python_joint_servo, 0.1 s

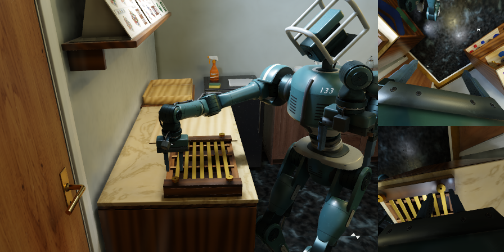R joints 79 20 -58 52 64 -104 151, 615 -213 122, 0 0 -100, 81 -59 0, 38. L joints 122 57 -94 102 -68 108 -132, 410 281 300, -1 0 -100, 0 100 0, 110. Torso joints 378. Base. Camera 1166 618 708, -55 -73 -39, -79 62 -4
right.servo_j([1.375, 0.355, -1.020, 0.903, 1.117, -1.822, 2.643])
right.gripper.move(0.038)
left.servo_j([2.121, 0.997, -1.643, 1.784, -1.183, 1.890, -2.304])
left.gripper.move(0.110)
torso.move(0.378)
base.move(0.000, 0.000, 0.000)

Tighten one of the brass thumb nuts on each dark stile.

right.servo_j([1.375, 0.356, -1.020, 0.902, 1.117, -1.820, 2.641])
left.servo_j([2.122, 0.995, -1.643, 1.784, -1.183, 1.890, -2.303])
base.move(0.000, 0.000, -0.013)
